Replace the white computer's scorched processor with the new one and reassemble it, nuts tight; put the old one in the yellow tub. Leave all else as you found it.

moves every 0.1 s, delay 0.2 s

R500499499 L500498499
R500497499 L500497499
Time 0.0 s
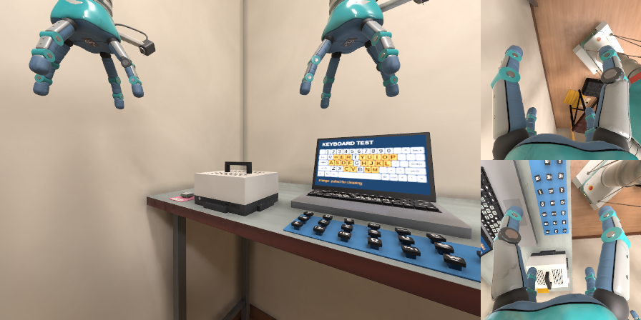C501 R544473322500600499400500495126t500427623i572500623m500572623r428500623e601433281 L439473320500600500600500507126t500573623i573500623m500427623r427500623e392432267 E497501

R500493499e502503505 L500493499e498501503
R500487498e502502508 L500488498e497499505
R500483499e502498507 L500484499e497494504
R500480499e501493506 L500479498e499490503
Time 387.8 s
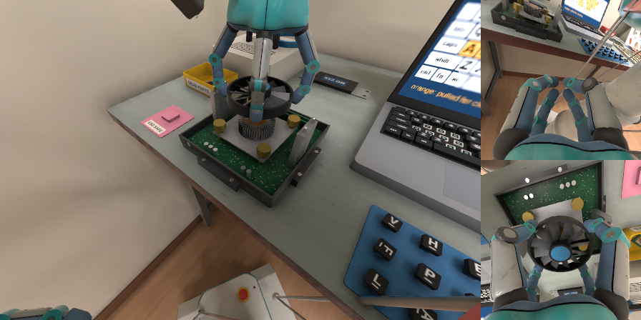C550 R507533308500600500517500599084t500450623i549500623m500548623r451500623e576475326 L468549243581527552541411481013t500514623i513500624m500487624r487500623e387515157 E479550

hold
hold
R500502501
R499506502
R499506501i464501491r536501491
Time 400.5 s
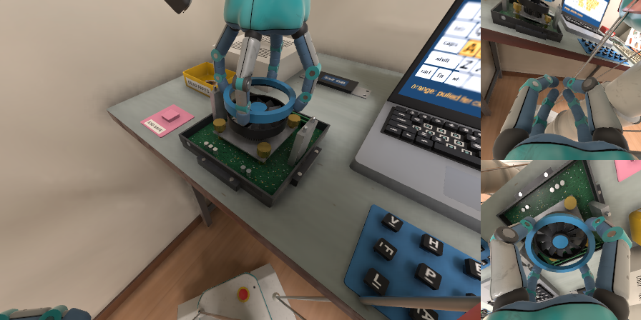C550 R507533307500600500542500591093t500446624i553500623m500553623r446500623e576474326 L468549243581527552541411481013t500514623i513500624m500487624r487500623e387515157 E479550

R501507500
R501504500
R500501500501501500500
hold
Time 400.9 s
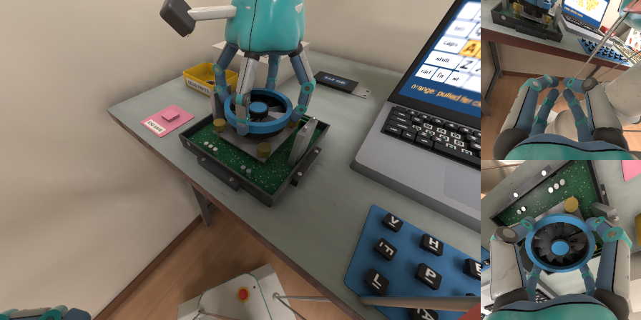C550 R507537307500600499542500591093t500446624i553500623m500553623r446500623e576476326 L468549243581527552541411481013t500514623i513500624m500487624r487500623e387515157 E479550

R500499499500500500500
Rt500504500i489500500m500490500r511500500
Rt500501500i496500500m500497500r504500500
Rt500499500i501500500m500501500r499500500
R500498500t500498500i502500500m500502500r498500500
Rt500496500i503500500m500503500r497500500
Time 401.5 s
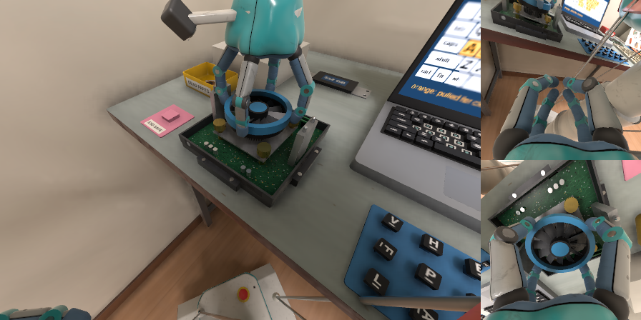C550 R507537307500600500542500591095t500445624i554500623m500554623r445500623e576477326 L468549243581527552541411481013t500514623i513500624m500487624r487500623e387515157 E479550

Rt500495500i504500500m500504500r496500500
Rt500495500i506500500m500506500r495500500
R501498500
R501495500t500499499
R501491500
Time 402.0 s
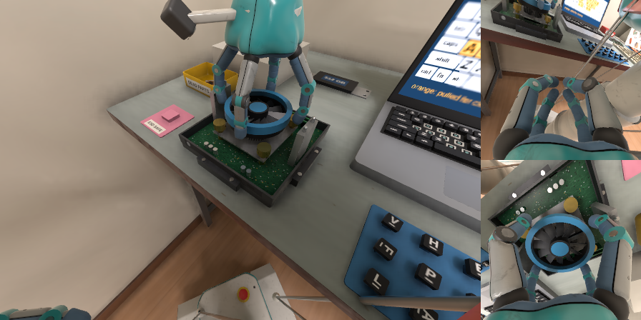C550 R507537307500600500542500591106t500439624i559500623m500559623r441500623e576477326 L468549243581527552541411481013t500514623i513500624m500487624r487500623e387515157 E479550

R501487500500499500500
R505483503500498500500
R509481508500497500500
R517486516500495500500
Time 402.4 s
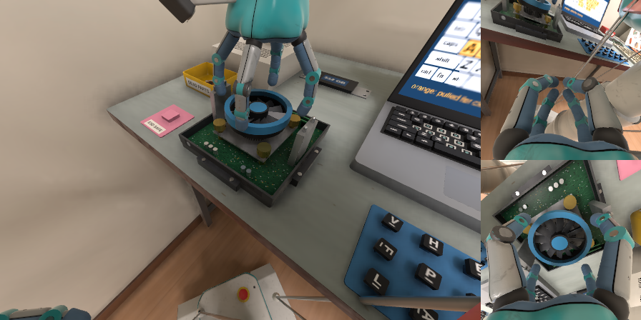C550 R507533308500600500541500591108t500439623i561500623m500561623r439500623e576475326 L468549243581527552541411481013t500514623i513500624m500487624r487500623e387515157 E479550

R524494523500494500500
R529502528500492500500
R532508531500491500500
R534511533500490500500
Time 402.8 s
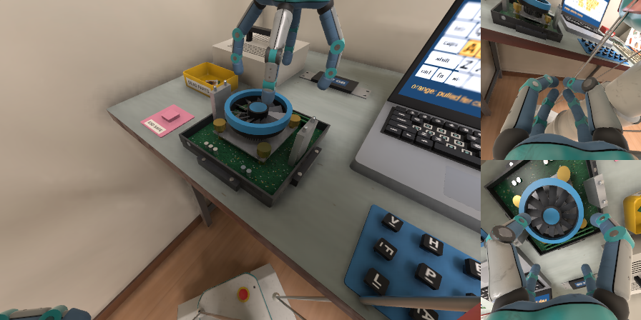C550 R516529316500600500534500594108t500439623i561500623m500561623r439500623e585470325 L468549243581527552541411481013t500514623i513500624m500487624r487500623e387515157 E479550

R535512535501488500500
R536512535501488500500e527495488
R536511534500488500500e522495489
R535511534500488500500e519496490
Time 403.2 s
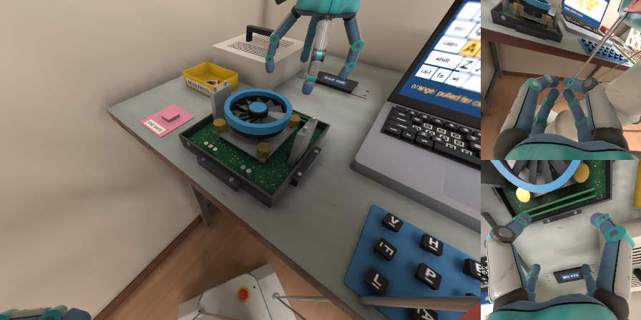C550 R531534331500600500518500598108t500439623i561500623m500561623r439500623e599469320 L468549243581527552541411481013t500514623i513500624m500487624r487500623e387515157 E479550

R535511534501489500500e515500491
R533511532501490500500e513501492
R530510528501492500500
R525508524500494500500
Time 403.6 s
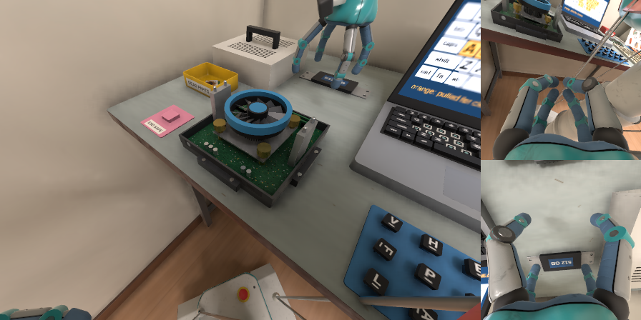C550 R546539346500600500502500600108t500439623i561500623m500561623r439500623e608468315 L468549243581527552541411481013t500514623i513500624m500487624r487500623e387515157 E479550

R520506521500495500500
R516504516501496500500
R513503511
R507501506500499499500
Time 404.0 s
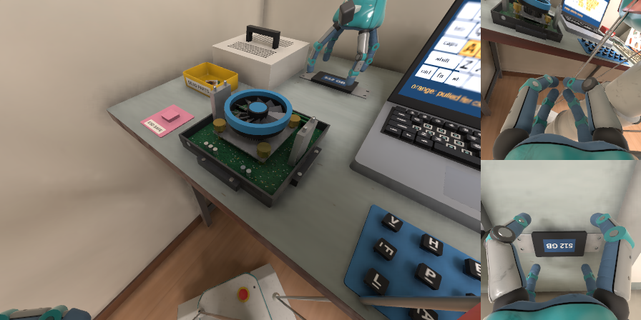C550 R557543356499600500492500600108t500439623i561500623m500561623r439500623e611469313 L468549243581527552541411481013t500514623i513500624m500487624r487500623e387515157 E479550

hold
R500499500
hold
Rt500506500i496500500m500496500r504500500
